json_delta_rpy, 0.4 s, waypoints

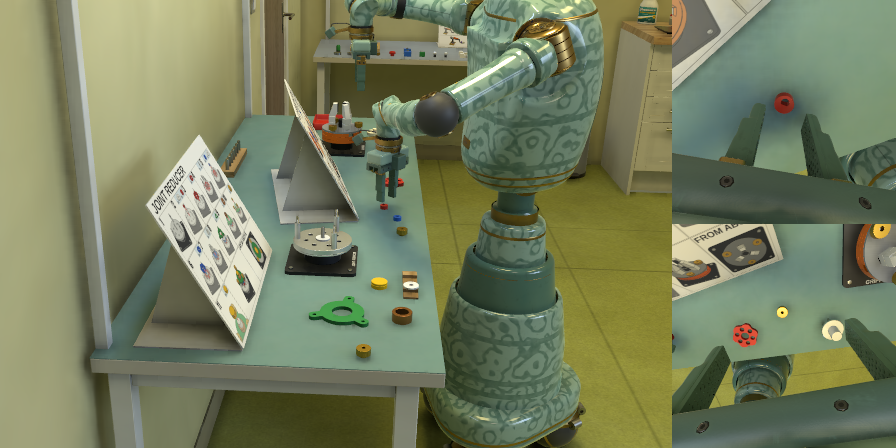R 398 -241 1079, 0 -1 -100, -9 -100 1, 110. L 370 76 859, 0 -1 -100, -76 -65 1, 36. Base. Camera 727 1929 1538, -11 -92 -37, -99 12 2

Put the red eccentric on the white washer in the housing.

{"right": {"position": {"x": 0.1, "y": 0.0, "z": 0.0}}, "left": {"position": {"x": 4.3, "y": -2.0, "z": -26.3}, "rotation": {"roll": 0.0, "pitch": 0.1, "yaw": -8.1}, "grip": 0.30}, "base": {"forward": 0.1, "left": 0.2, "turn_left": 0.0}}
